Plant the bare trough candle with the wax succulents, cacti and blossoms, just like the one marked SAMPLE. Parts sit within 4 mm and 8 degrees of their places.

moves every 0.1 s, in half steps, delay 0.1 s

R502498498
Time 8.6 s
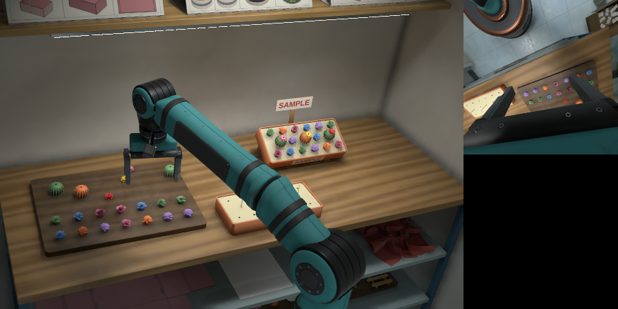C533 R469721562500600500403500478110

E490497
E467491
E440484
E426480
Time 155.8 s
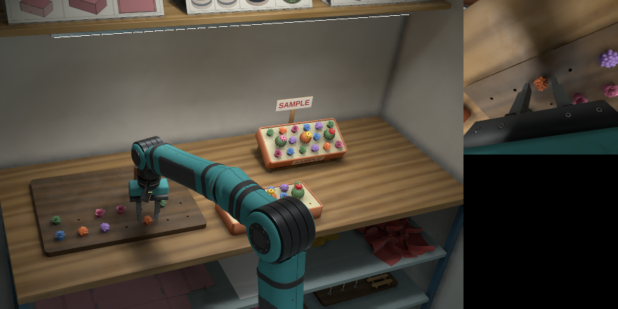C533 R463787605500600499403500477040

R500502498502500500497
hold
R502498499500500500497
R502498499
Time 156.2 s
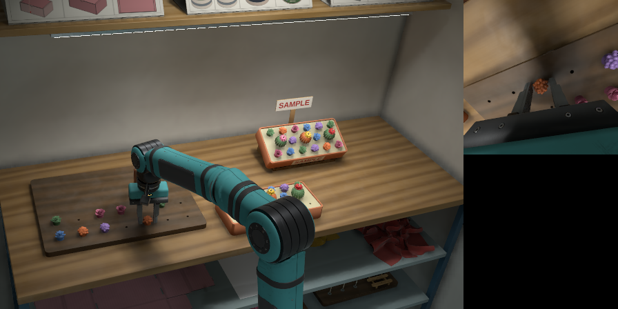C533 R463789604500600500403500477034

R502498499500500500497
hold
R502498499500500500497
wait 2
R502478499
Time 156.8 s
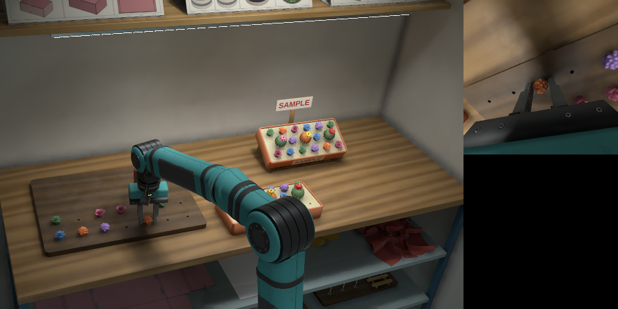C533 R463789604500600500403500477032

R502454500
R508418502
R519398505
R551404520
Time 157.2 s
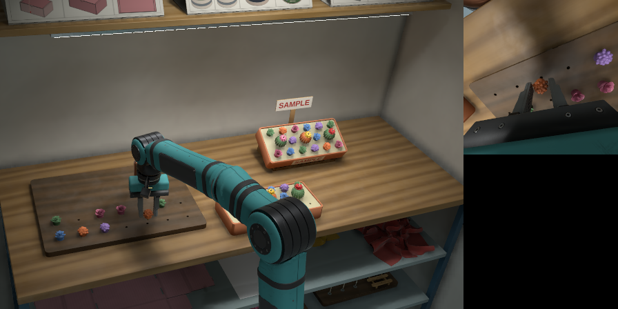C533 R463780605500600500403500477032

R584426534
R610458547
R623476552
R628488551
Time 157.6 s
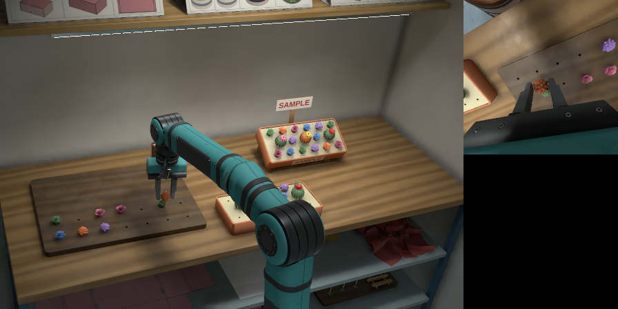C533 R477769611500600499403500477032

R628492551
R628494551
R627494553
R629496553
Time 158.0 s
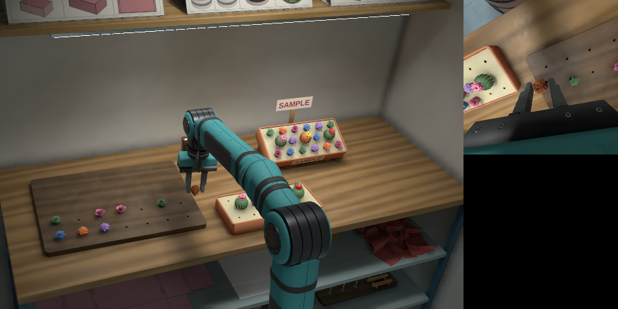C533 R499767620500600499403500477032

R629496553
R627500553
R623506552
R607522544
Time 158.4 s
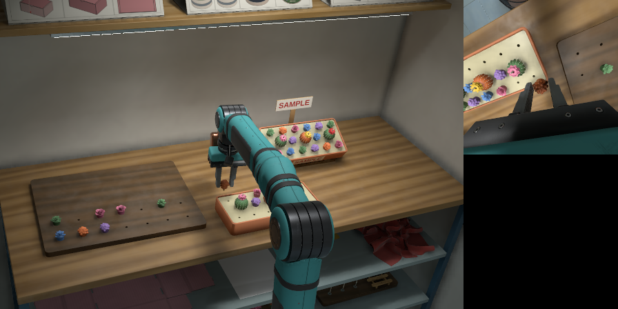C533 R521767630500600499403499477032

R584536534
R551544520
R522542509
R504528501
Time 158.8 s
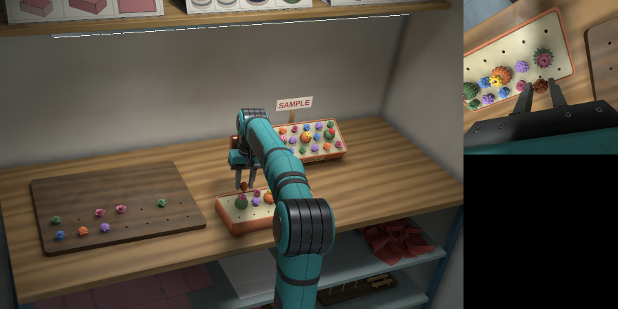C533 R535774636500600499403500477032

R499510498502500500500
hold
hold
R500498498
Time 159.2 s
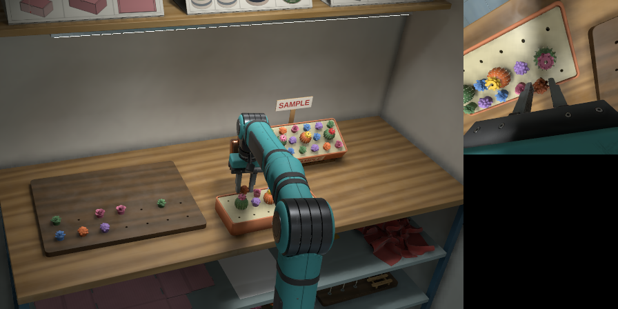C533 R535776636500600500403500477032

hold
hold
R499498498
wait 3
R499500498
R499504498
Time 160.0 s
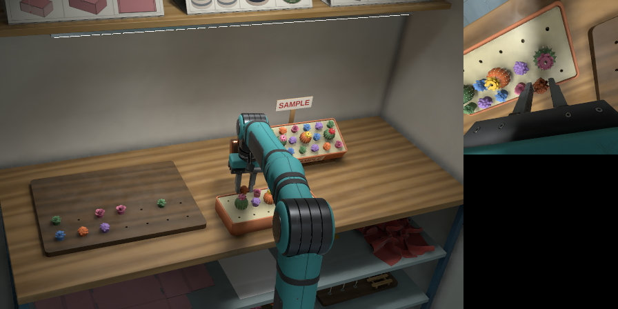C533 R535776636500600500403500477032

R500508498
R500510500
R500510500
R500512500
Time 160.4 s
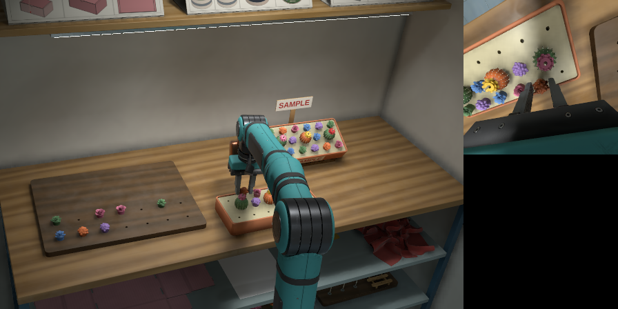C533 R535778636500600500403500477032

R500512498
R500512498
R500512498
R500510498
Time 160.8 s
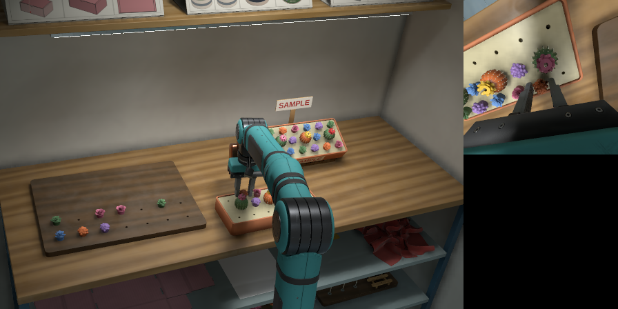C533 R535780636500600500403500477032

R500508498
hold
hold
R500500498500500500508
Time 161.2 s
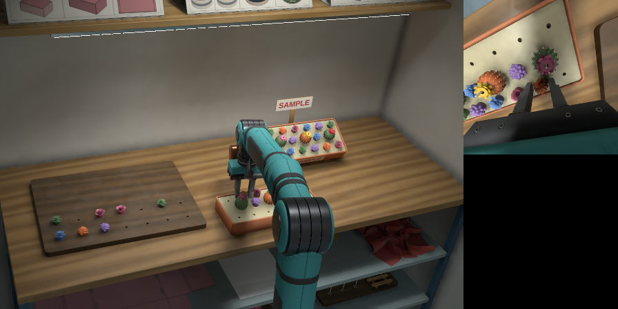C533 R535782636500600500403500477032

hold
hold
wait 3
R499478498
R499454498
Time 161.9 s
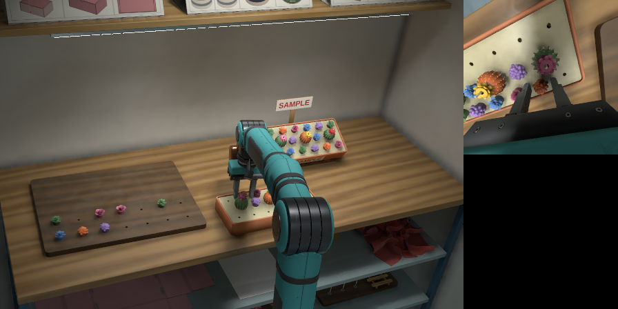C533 R535782636500600500403500477040

R495420497
R484400496500500500503
R449410490
R413438486
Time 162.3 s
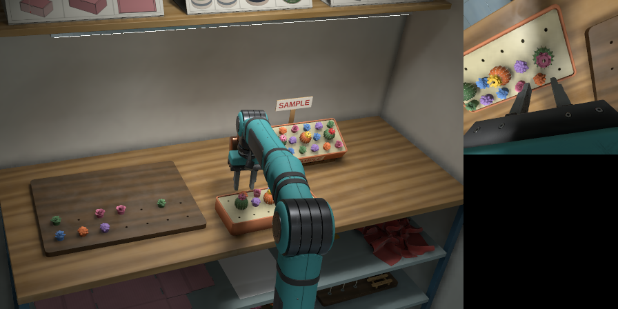C533 R534771636500600500403500477043

R383474481
R373500480
R369518479
R369526479
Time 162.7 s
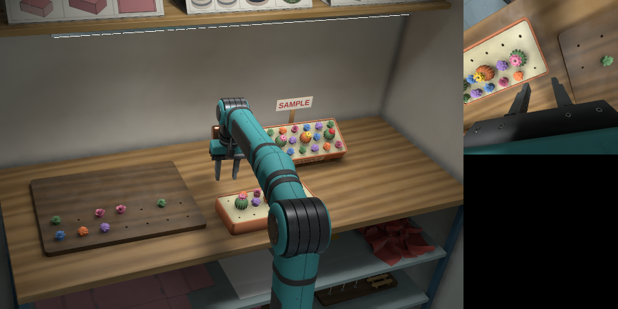C533 R516764633500600500403500477043

R369530479
R371530480
R372530478
R376530479
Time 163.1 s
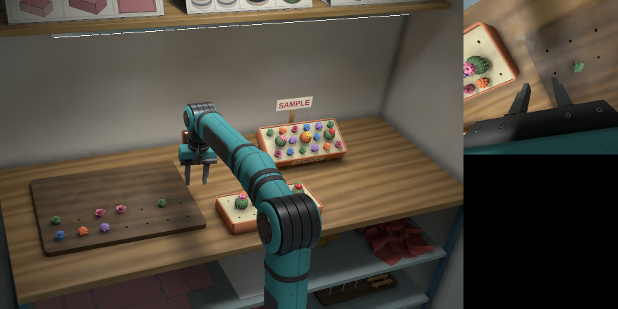C533 R494769630500600500403500477043

R392536480
R413542486
R448542492
R479538495
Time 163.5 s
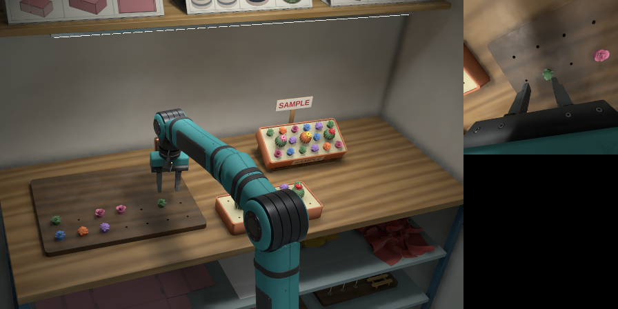C533 R474776627500600500403500477043

R496524499
hold
R502500499
hold
